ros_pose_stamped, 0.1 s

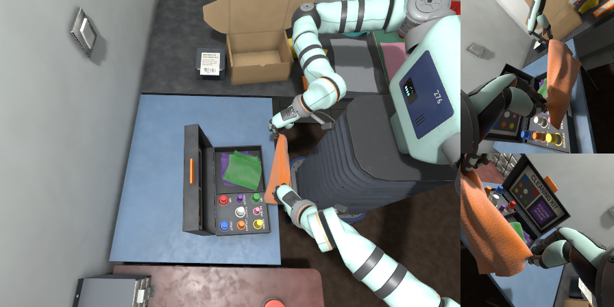R 437 20 178, 0 0 -100, 99 17 0, 0, tips 11 34 105, 19 41 105, 5 37 105. L 445 227 179, 5 -7 -100, -57 82 -9, 0, tips 11 -31 104, 18 -40 105, 4 -34 103. Base. Camera 601 379 870, -2 -39 -92, -100 1 2
right_pose: {position: {x: 0.4368, y: 0.0195, z: 0.1782}, orientation: {x: -0.645, y: -0.764, z: 0.001, w: 0.000}}
right_gripper: {position: 0.0000}
right_thumb: {thumb_x: 0.0111, thumb_y: 0.0341, thumb_z: 0.1048}
right_index: {index_x: 0.0193, index_y: 0.0412, index_z: 0.1052}
right_middle: {middle_x: 0.0046, middle_y: 0.0373, middle_z: 0.1051}
left_pose: {position: {x: 0.4446, y: 0.2273, z: 0.1791}, orientation: {x: -0.299, y: 0.953, z: -0.042, w: 0.010}}
left_gripper: {position: 0.0000}
left_thumb: {thumb_x: 0.0113, thumb_y: -0.0313, thumb_z: 0.1044}
left_index: {index_x: 0.0181, index_y: -0.0404, index_z: 0.1050}
left_middle: {middle_x: 0.0040, middle_y: -0.0336, middle_z: 0.1028}
base: {forward: 0.0000, left: 0.0000, turn_left: 0.000}

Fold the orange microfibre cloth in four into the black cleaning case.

right_pose: {position: {x: 0.4402, y: 0.0193, z: 0.1734}, orientation: {x: -0.645, y: -0.764, z: 0.000, w: 0.001}}
right_thumb: {thumb_x: 0.0153, thumb_y: 0.0580, thumb_z: 0.0938}
right_index: {index_x: 0.0157, index_y: 0.0259, index_z: 0.0975}
right_middle: {middle_x: 0.0044, middle_y: 0.0311, middle_z: 0.1013}
left_pose: {position: {x: 0.4484, y: 0.2272, z: 0.1750}, orientation: {x: -0.299, y: 0.953, z: -0.041, w: 0.011}}
left_gripper: {position: 0.0004}
left_thumb: {thumb_x: 0.0153, thumb_y: -0.0556, thumb_z: 0.0932}
left_index: {index_x: 0.0155, index_y: -0.0243, index_z: 0.0968}
left_middle: {middle_x: 0.0042, middle_y: -0.0300, middle_z: 0.1011}
base: {forward: -0.0001, left: 0.0000, turn_left: 0.000}
